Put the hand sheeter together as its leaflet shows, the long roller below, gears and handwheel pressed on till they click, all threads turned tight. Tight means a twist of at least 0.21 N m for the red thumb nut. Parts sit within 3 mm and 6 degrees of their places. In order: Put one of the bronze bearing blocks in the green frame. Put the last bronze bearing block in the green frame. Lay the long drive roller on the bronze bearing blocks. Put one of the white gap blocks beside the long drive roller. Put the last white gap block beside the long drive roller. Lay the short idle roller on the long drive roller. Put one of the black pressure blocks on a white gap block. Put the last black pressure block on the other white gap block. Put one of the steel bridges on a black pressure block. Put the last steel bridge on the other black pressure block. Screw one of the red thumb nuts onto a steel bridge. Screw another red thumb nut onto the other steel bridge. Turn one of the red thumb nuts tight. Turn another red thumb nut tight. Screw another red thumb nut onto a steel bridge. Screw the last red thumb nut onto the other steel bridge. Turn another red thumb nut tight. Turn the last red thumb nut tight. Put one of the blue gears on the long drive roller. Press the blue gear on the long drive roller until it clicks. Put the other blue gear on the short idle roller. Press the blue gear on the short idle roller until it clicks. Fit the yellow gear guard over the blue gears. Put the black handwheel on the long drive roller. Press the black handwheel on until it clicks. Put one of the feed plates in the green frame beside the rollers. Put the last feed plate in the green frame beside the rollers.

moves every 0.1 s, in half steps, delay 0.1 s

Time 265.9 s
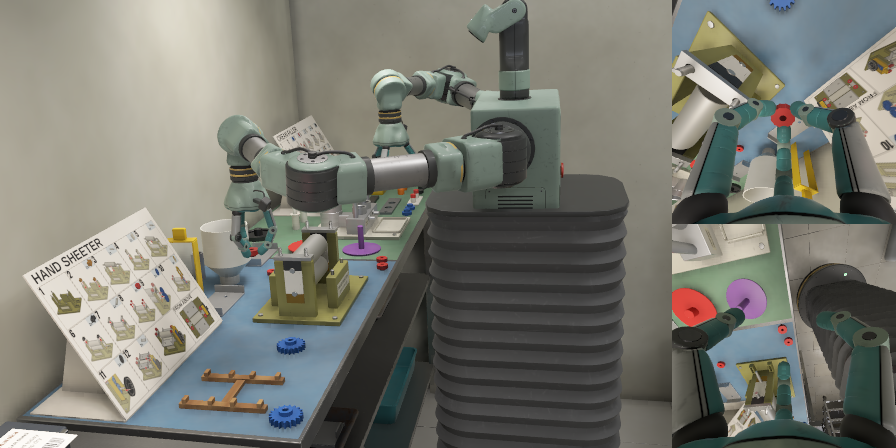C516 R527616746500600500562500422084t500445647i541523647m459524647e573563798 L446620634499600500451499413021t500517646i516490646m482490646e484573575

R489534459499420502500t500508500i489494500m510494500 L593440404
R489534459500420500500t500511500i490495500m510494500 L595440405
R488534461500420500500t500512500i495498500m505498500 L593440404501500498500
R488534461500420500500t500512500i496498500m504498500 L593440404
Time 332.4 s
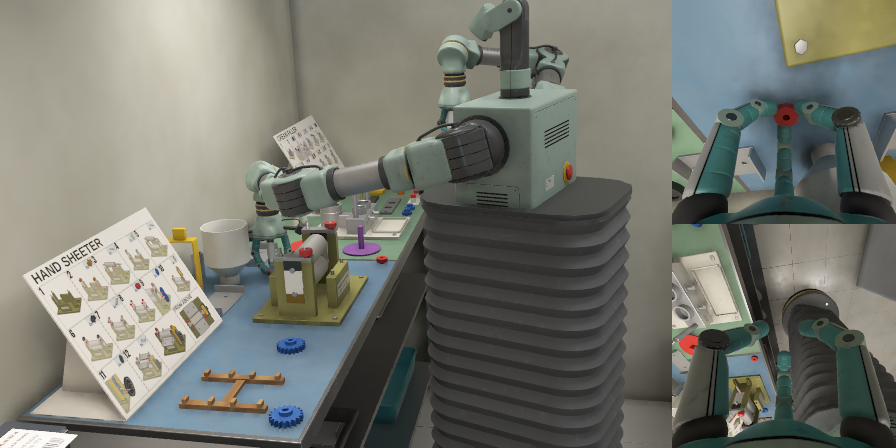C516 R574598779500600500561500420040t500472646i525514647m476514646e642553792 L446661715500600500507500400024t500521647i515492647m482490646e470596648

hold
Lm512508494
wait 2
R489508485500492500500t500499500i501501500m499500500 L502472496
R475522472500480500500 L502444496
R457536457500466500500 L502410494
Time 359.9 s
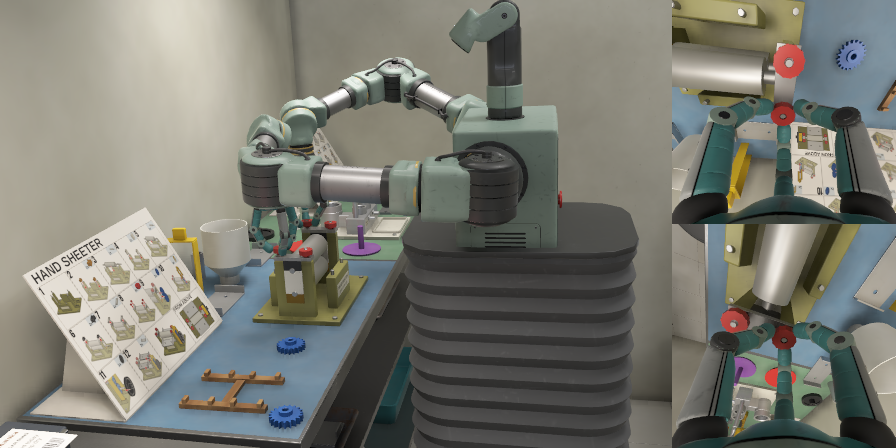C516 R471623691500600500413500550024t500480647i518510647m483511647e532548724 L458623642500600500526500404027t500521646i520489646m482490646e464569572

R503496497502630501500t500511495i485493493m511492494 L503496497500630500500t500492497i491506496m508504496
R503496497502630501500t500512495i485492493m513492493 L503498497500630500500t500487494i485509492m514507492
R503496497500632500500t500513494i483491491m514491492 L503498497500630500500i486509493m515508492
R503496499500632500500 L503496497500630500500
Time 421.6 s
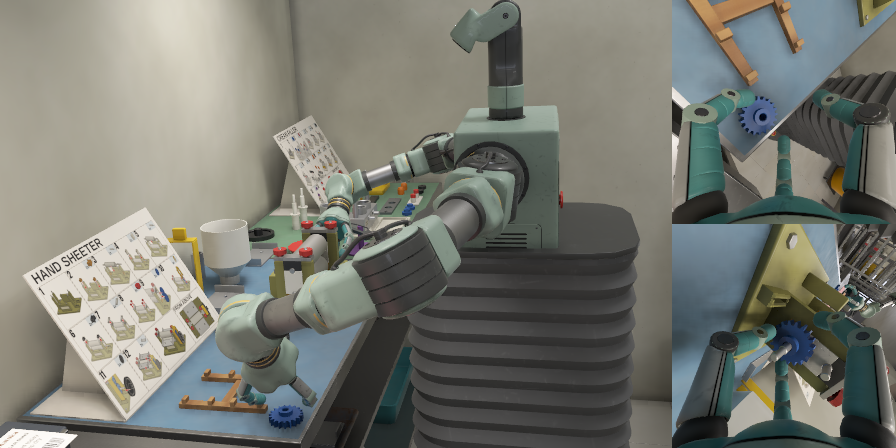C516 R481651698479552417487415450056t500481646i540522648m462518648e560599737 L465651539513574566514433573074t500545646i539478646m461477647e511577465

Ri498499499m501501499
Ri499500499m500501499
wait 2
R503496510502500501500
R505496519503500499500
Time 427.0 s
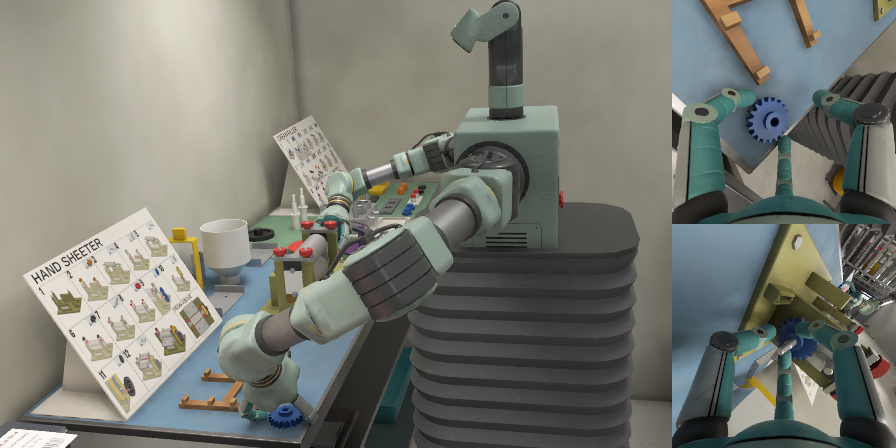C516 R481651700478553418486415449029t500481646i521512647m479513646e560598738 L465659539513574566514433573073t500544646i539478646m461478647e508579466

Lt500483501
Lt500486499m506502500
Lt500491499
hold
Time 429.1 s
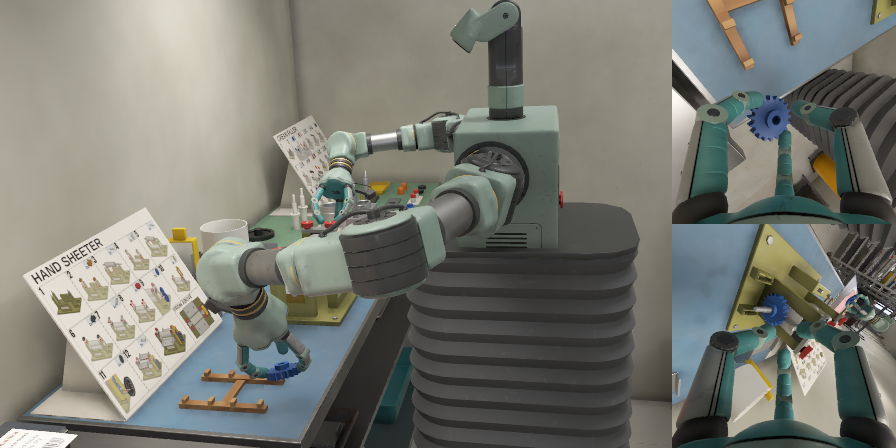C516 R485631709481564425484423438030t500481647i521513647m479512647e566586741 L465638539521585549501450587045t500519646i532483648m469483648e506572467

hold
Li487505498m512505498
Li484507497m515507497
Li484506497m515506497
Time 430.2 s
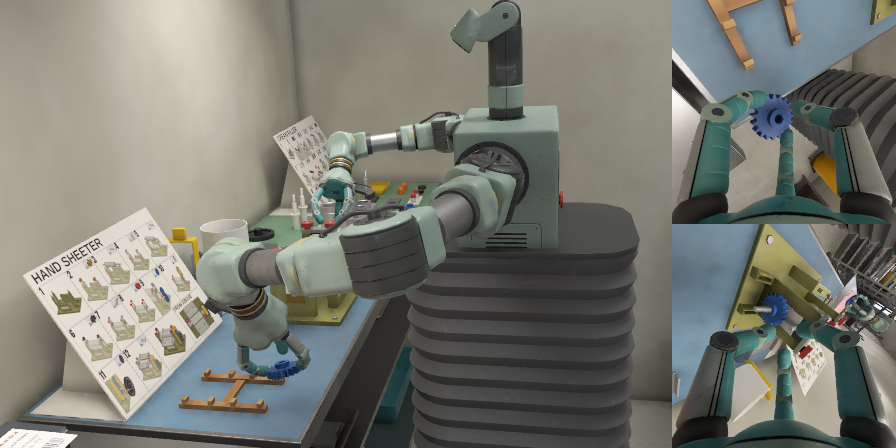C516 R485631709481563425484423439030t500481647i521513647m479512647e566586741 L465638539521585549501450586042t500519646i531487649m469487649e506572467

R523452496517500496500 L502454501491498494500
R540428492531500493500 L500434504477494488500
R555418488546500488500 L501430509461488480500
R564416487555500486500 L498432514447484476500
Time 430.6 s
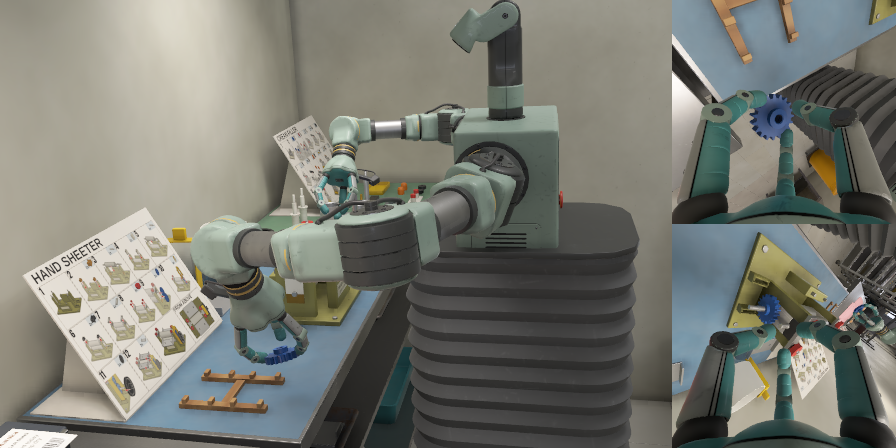C516 R490622708483573434482432429030t500481647i521513647m479512647e569582742 L464630539524588541497458591042t500519646i531487649m469487649e505570468

R568418487562500484500 L498436516439482475500
R568422487565500483500 L496440520434482477500e415416593
R571424486563500483500 L495442524430480480500
R573428484559500483500 L496442526431480485500
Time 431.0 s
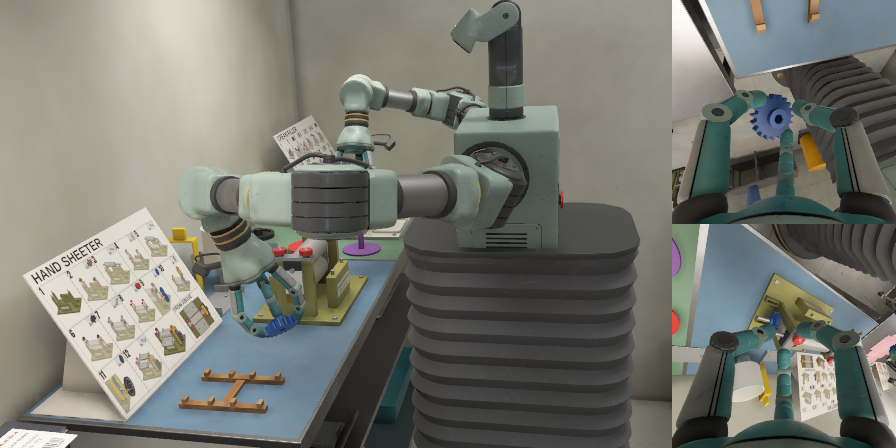C516 R502608707491594468476467409030t500481646i521513647m479512647e574573742 L464619541535593509482497598042t500519646i531487649m469487649e491558480

R573436484551500486500 L494444530431482489500
R562458486537498489500 L495446533438484494500
R548480489521498491500 L495452533445488497500
R528494494 L497472529460492499500
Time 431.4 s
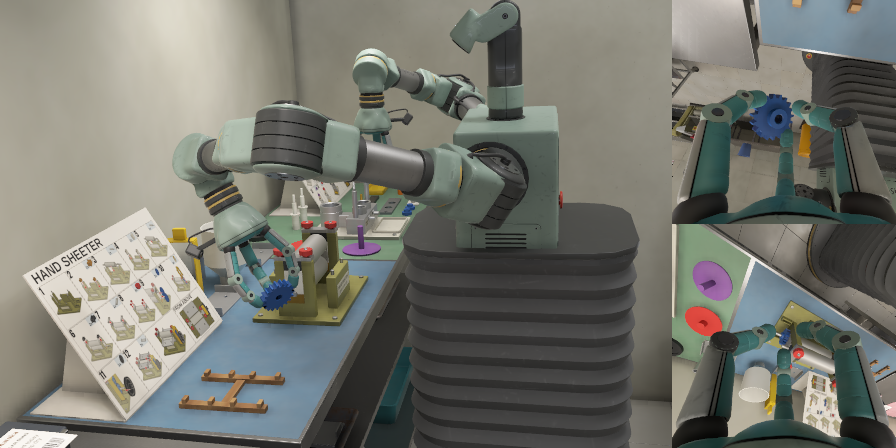C516 R514598705498600498475497403030t500481647i521513647m479512647e571564742 L463609546542587475472539588042t500519646i531487649m469487649e479543502

R514498497503500497500 L497492523475494498500
L499502513489498500500
hold
L502500496
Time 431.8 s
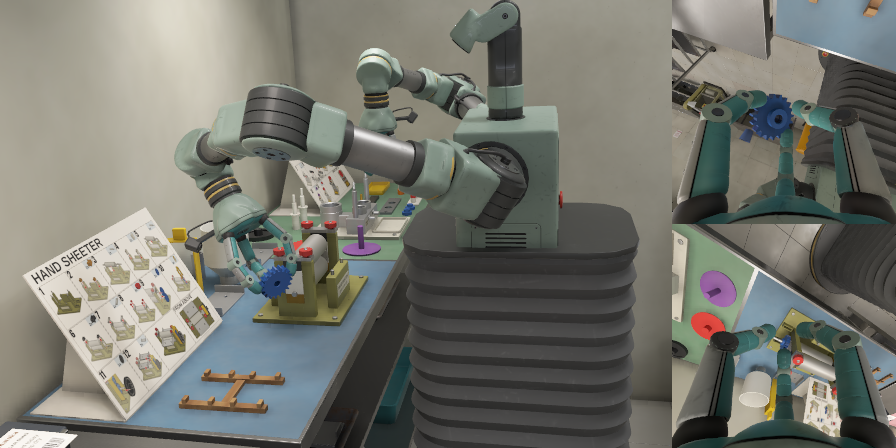C516 R517598705500600500475500403030t500481646i521513647m479512647e572563741 L462607550544582463470552579042t500519646i531487649m469487649e475538515

hold
hold
B500500499
B501497492
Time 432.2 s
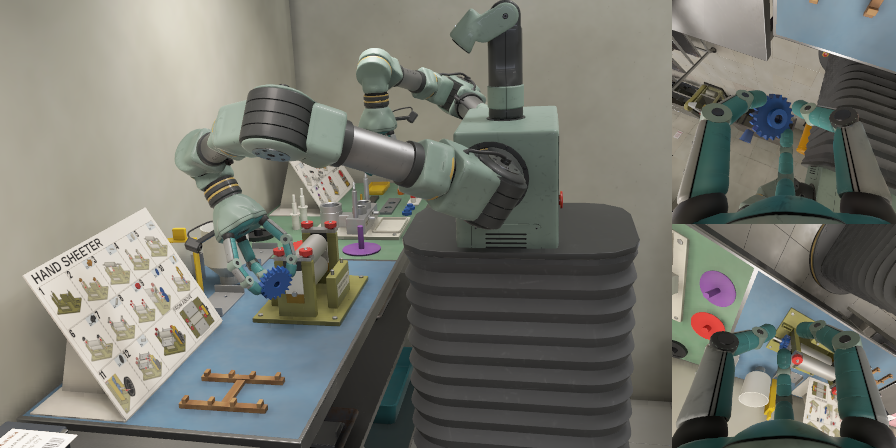C516 R517598705500600500475500403030t500481646i521513647m479512647e572563741 L462607549543582463470552580042t500519646i531487649m469487649e475538515

B502491478
B502485462
B503479449
B504475438
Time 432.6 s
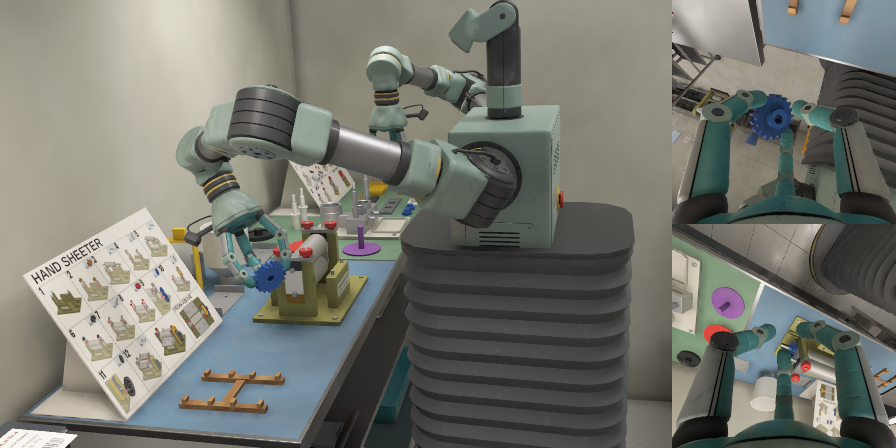C516 R526598713500600501467501406030t500481647i521513647m479512647e581563745 L458608562540582460476552582042t500519646i531487649m469487649e470538525

B504473432
B504472430
B504472432
B504475437
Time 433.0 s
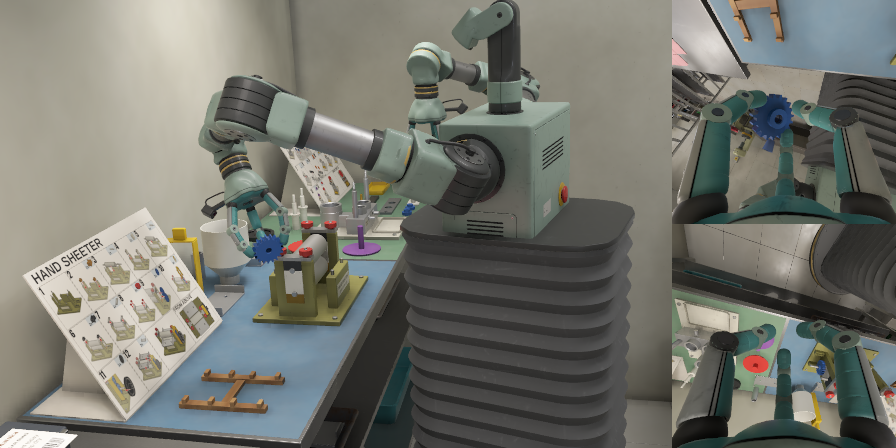C516 R553599734500600500449500414030t500481646i521513647m479512647e612563752 L456607600531582452494552585042t500519646i531487649m469487649e460538559

B503479446
B502484459
B502490475
B501496489
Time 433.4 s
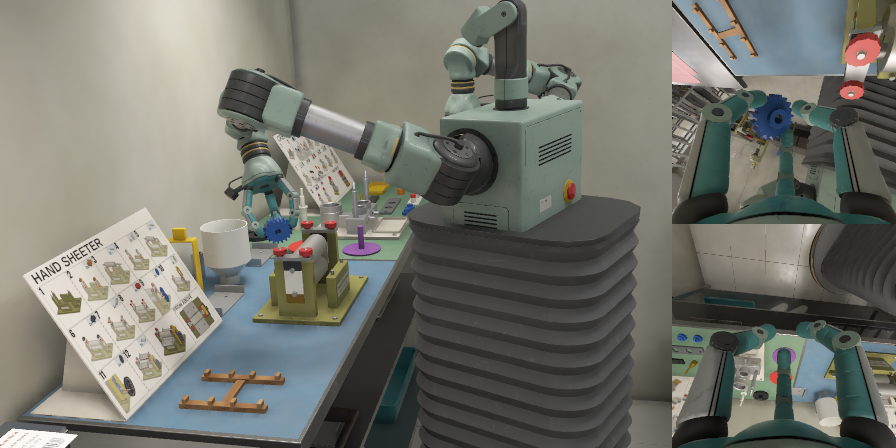C516 R575599744500600500436500423030t500481647i521513647m479512647e638563754 L460607626523582448506552585042t500519646i531487649m469487649e457538587

B502496489
R496496494 B506492477
B510487461
B512483448
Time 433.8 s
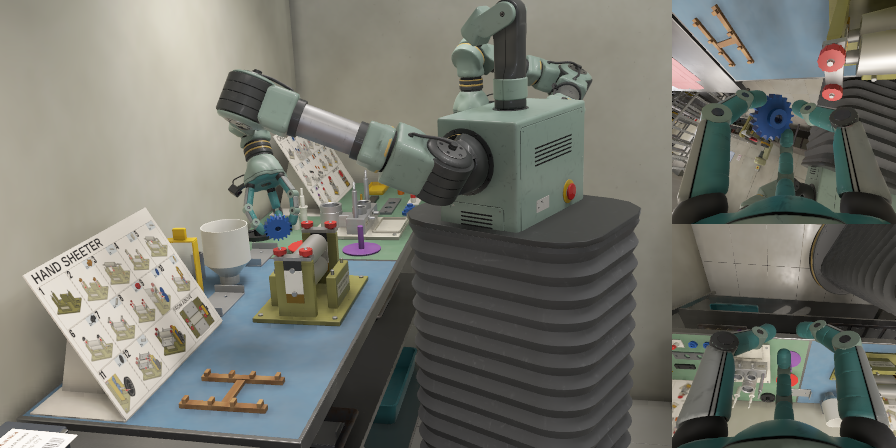C516 R581597745501600501432501426030t500481646i521513647m479512647e646563754 L460607634521582447511551585042t500519646i531487649m469487649e456538597

B514479438
B516476432
B516475430
B515477433
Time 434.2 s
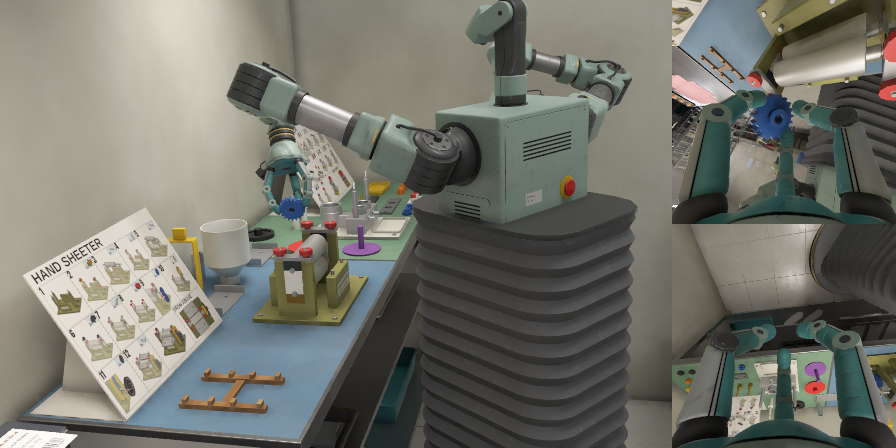C516 R608599757500600500419500441030t500481647i521513647m479512647e670563751 L467607671510582444527552581042t500519646i531487649m469487649e455538631

B513480439
B511483449
B508487462
B505492478
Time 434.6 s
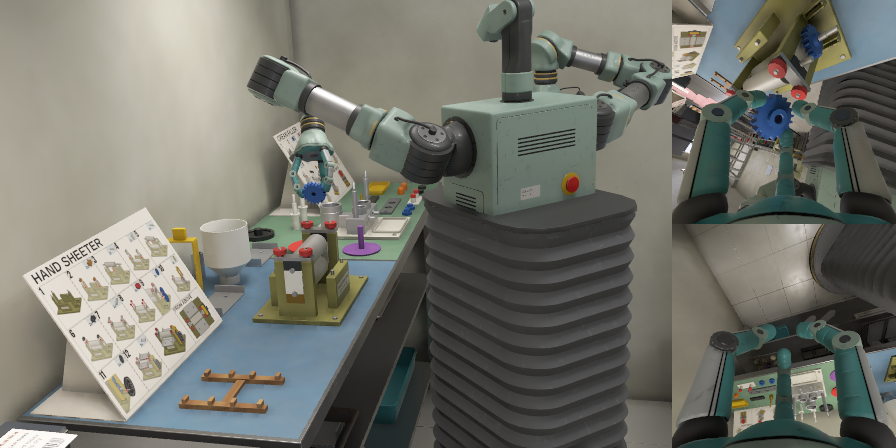C516 R633598760500600500411500455030t500481647i521513647m479512647e694563743 L479607699500582443540552575042t500519646i531487649m469487649e461538664

hold
hold
hold
hold
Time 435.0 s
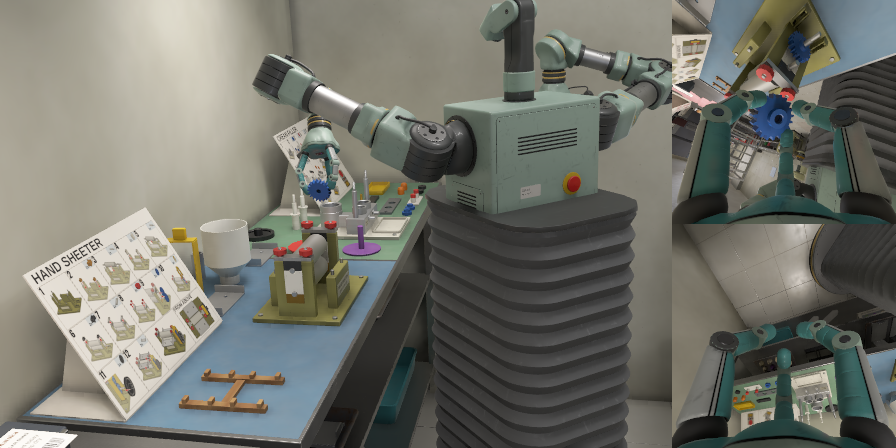C516 R636598760500600500409500457030t500481647i521513647m479512647e699563741 L481607703499582443542552574042t500519646i531487649m469487649e463538671

hold
hold
hold
hold
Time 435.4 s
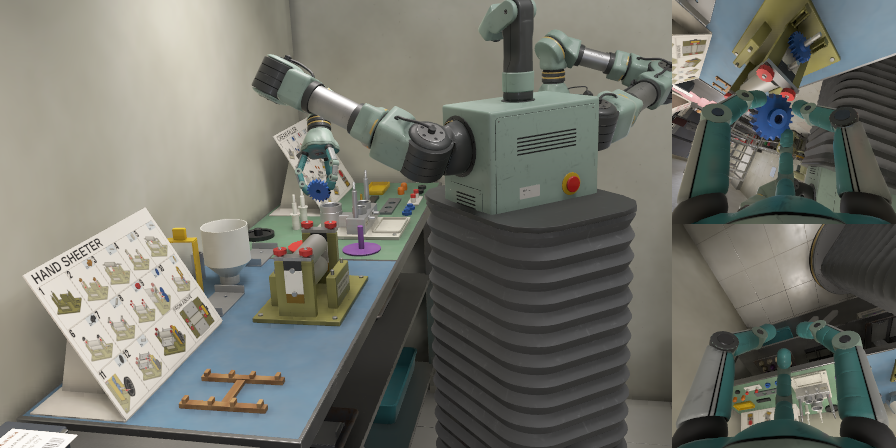C516 R636598760500600500409500457030t500481646i521513647m479512647e699563741 L481607703499582443542552574042t500519646i531487649m469487649e463538671

hold
L502520501495498507500
L505546504490496513500
L510574508481494525500
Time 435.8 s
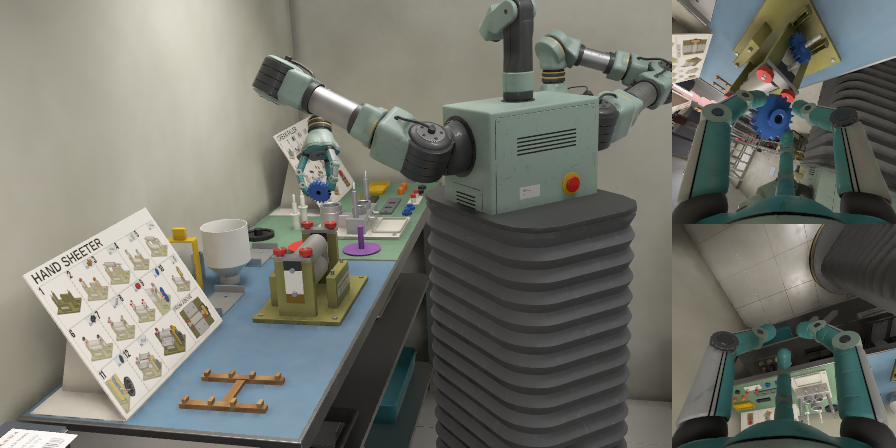C516 R636598760500600500410500457030t500481646i521513647m479512647e699563741 L481609703498581441540554574042t500519646i531487649m469487649e463538672

L509590510475492535500
L507598509475492540500
L507598505479494537500
L504582500488496523500e523572555
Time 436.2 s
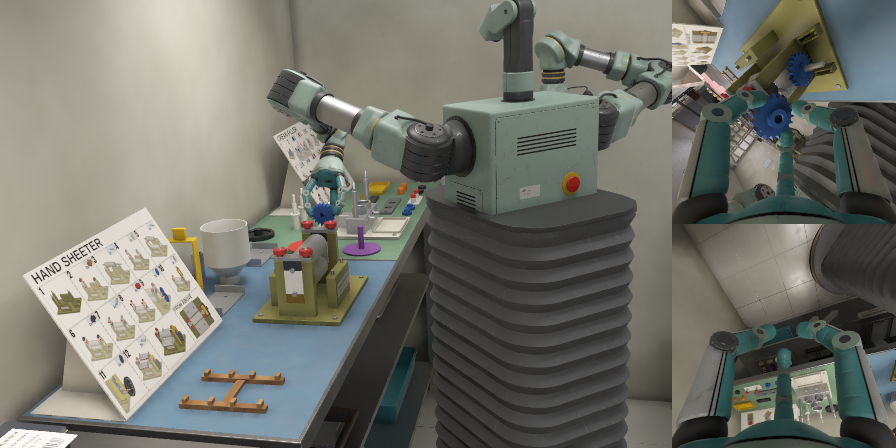C516 R636598760500600500410500457030t500481647i521513647m479512647e699563741 L482626705485569430523572566042t500519646i531487649m469487649e469548687

L502564496495498511500e504568528
L500536496e496544509
Le498520504
hold
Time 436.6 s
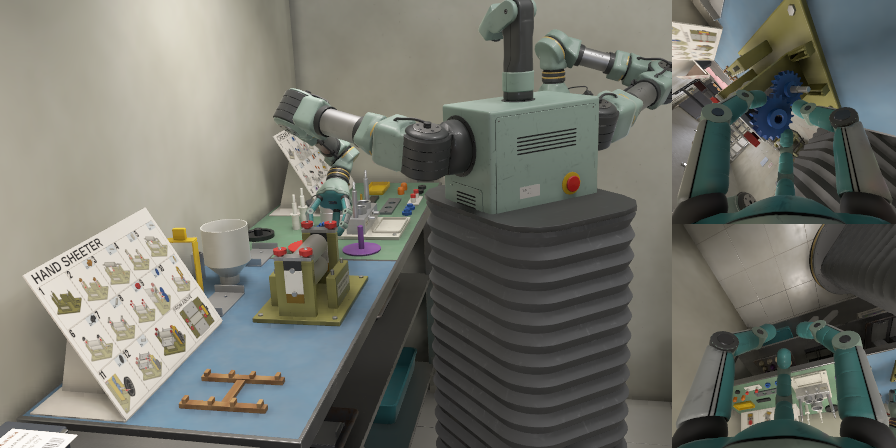C516 R636598760500600500410500457030t500481647i521513647m479512647e699563741 L483637705480565427517576563042t500519646i531487649m469487649e471560693

hold
hold
hold
hold
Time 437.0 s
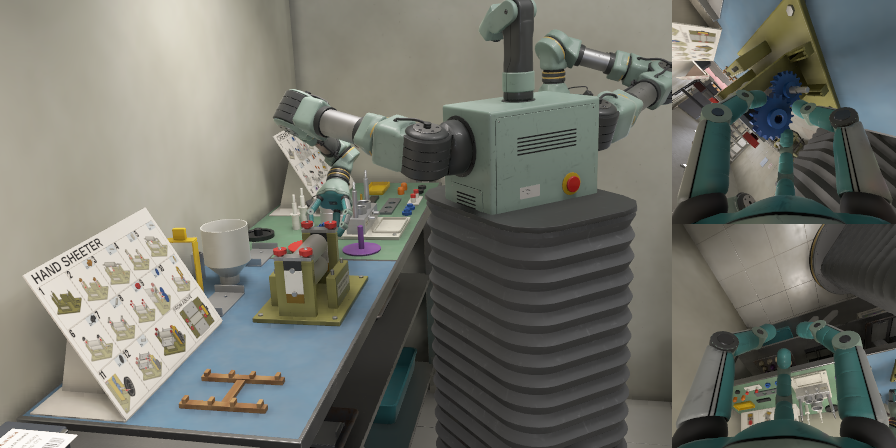C516 R636598760500600500409500457030t500481647i521513647m479512647e699563741 L483637705480565427517576563042t500519646i531487649m469487649e471560693

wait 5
L498498495498502499500
L495498491
L495498487
L495498485
L495498485
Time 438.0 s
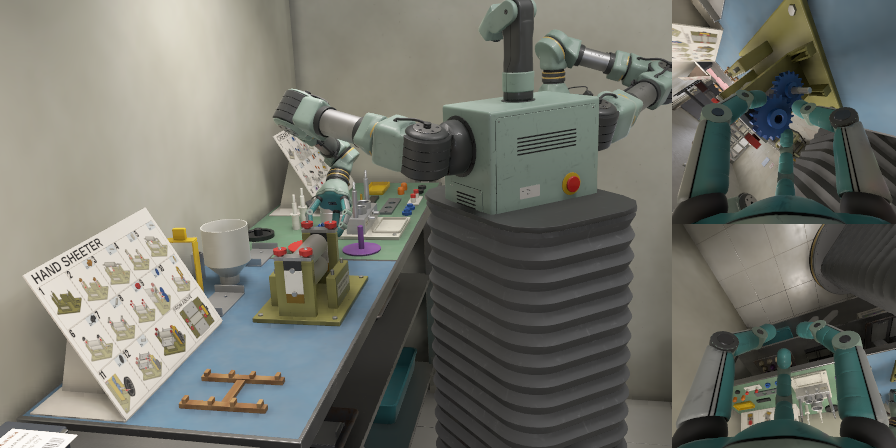C516 R636598760500600500410500457030t500481647i521513647m479512647e699563741 L482637704480565426517576562042t500519646i531487649m469487649e471560693

L495498485
L495498485
L495498485
L497498486
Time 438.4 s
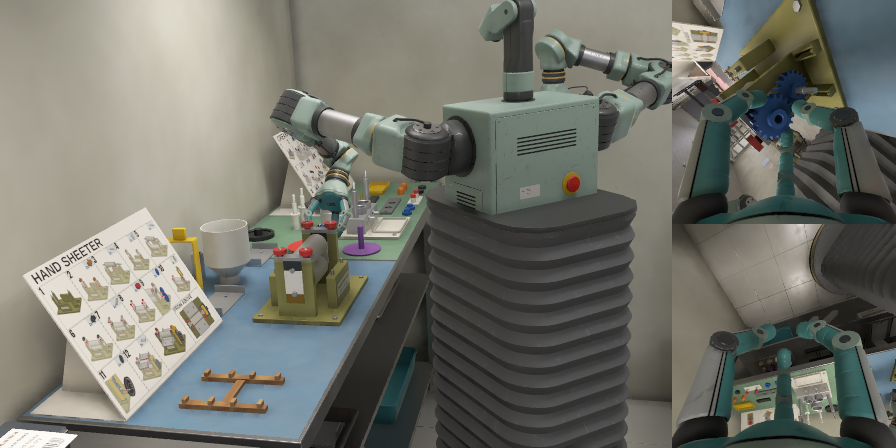C516 R636598760500600500410500457030t500481647i521513647m479512647e699563741 L482637702480565426517576562042t500519646i531487649m469487648e469559691

L497498486
L495498485
L495498485
L496498488
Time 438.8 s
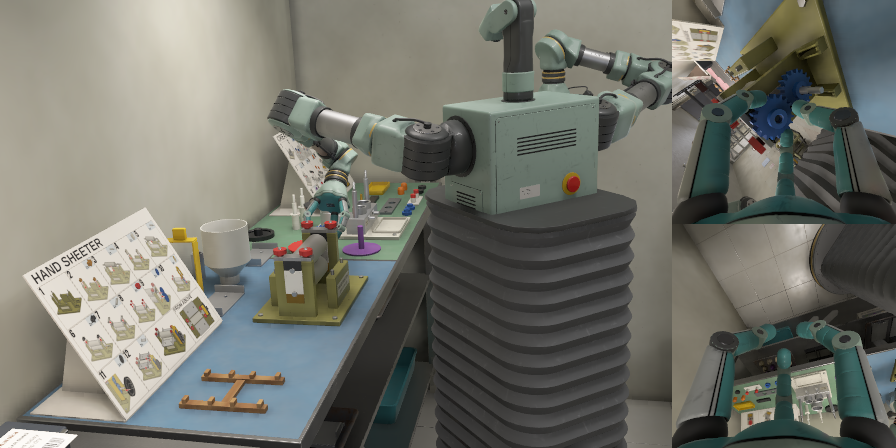C516 R636598760500600500409500457030t500481646i521513647m479512647e699563741 L481637700480565426518576562042t500519646i531487649m469487649e468559690

hold
hold
Li506496500m494496500
Li511494500m489494500
Li514492499m486492499
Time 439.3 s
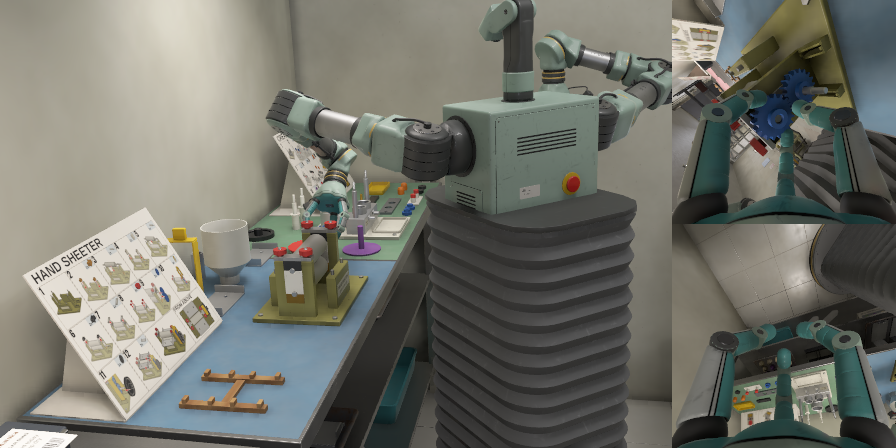C516 R636598760500600500409500457030t500481647i521513647m479512647e699563741 L481637699480565426517576562042t500519646i532487649m469487648e467559689

Li507495499m493495499
Li498498499m502498499
Li494500499m506500499
Li495500499m505500499
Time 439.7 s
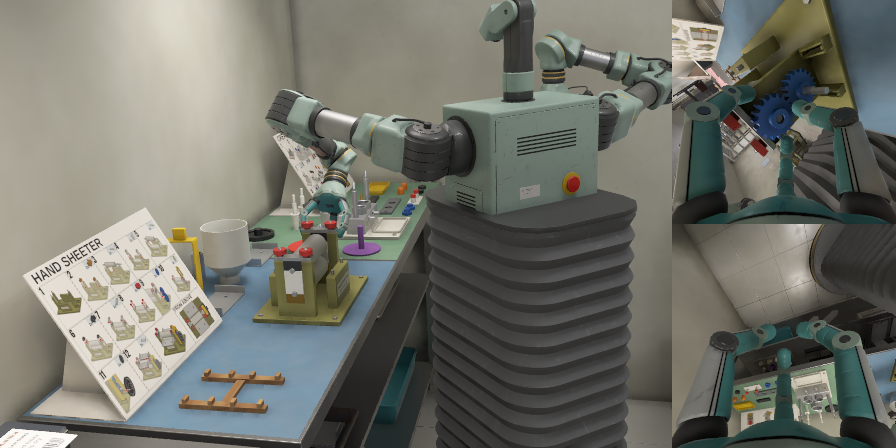C516 R636598760500600500410500457030t500481646i521513647m479512647e699563741 L481637698480565426517576562058t500519646i541480648m459480648e467559689

Li497500499
hold
hold
L502500505i500499500
L505500515503500499500
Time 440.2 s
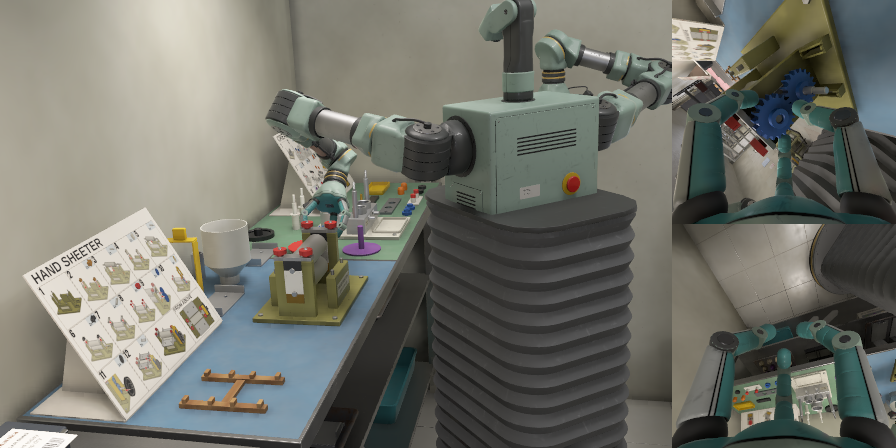C516 R636598760500600500410500457030t500481646i521513647m479512647e699563741 L481637698480565426517576562052t500519646i536480647m464480647e467559689

L505500519504500500500
L504498517504498500500
L503498508
hold
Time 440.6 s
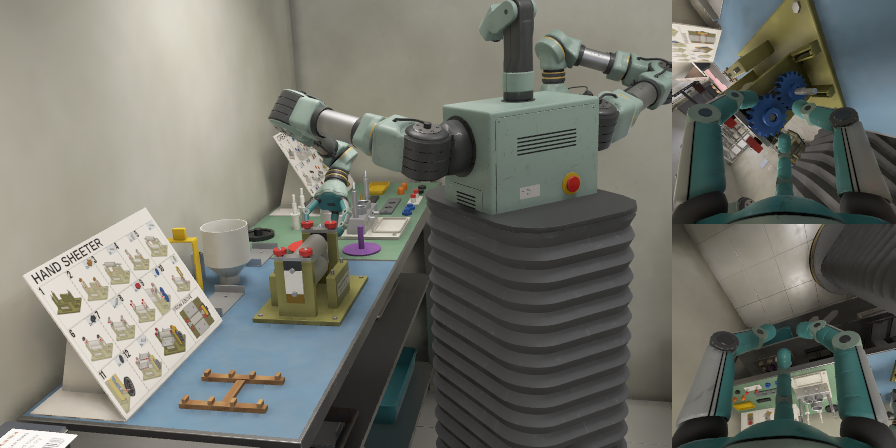C516 R636598760500600500410500457030t500481647i521513647m479512647e699563741 L482637702480566428517575564052t500520646i536479647m464480647e468559690

hold
hold
Li488507500m513506500
hold
Li488507500m513507500
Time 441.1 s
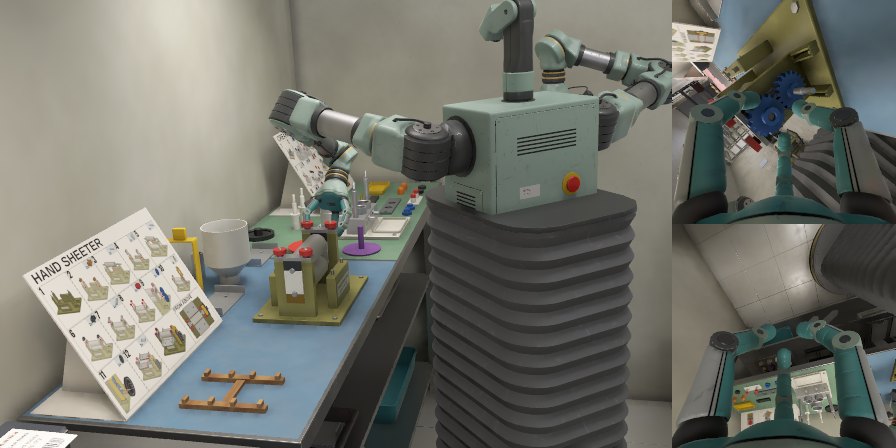C516 R636598760500600500410500457030t500481647i521513647m479512647e699563741 L482637702481566428517575564044t500519646i531482647m469482647e469560691

Li493504500
hold
hold
hold
hold
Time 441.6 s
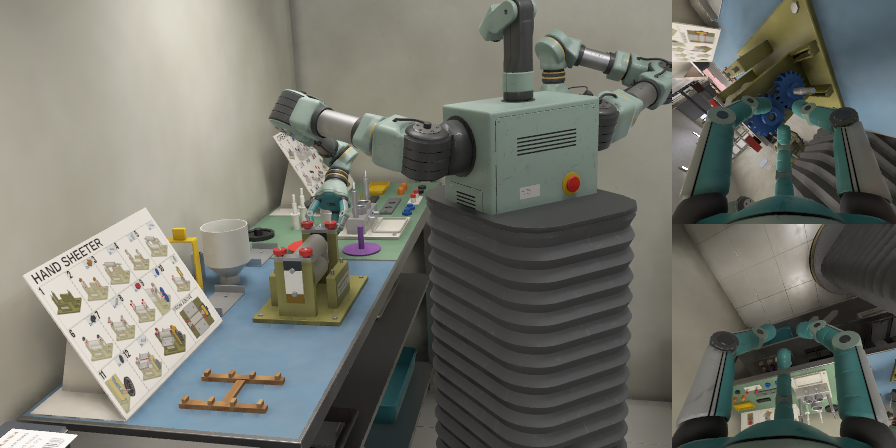C516 R636598760500600500409500457030t500481646i521513647m479512647e699563741 L482637702481566428517575564030t500519646i521488647m479488647e469560691

hold
L500498496
L497498490
L496500488
L495500485502500501500
L495498485
L496498483
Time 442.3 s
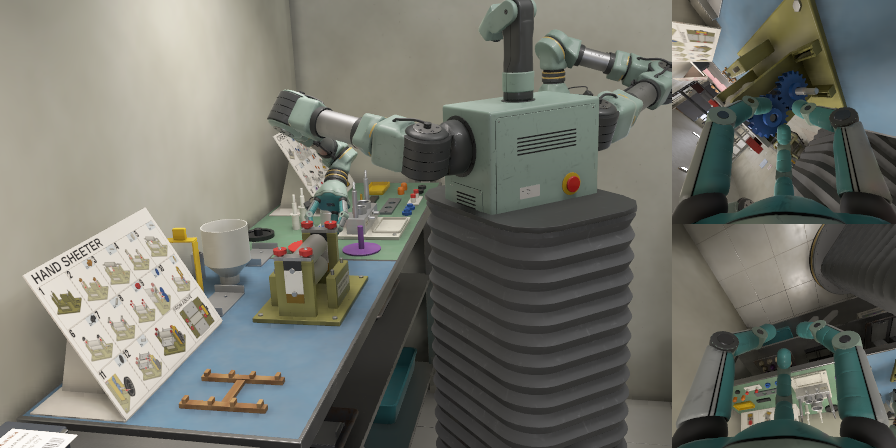C516 R636598760500600500410500457030t500481646i521513647m479512647e699563741 L481637701481566428517575564030t500519646i521488647m479488647e468560690

L496498483i500499500m500499500
L495500481501502498500i500497500m500497500
L494500478i500494500m500495500
L493500475i500491501m500491501
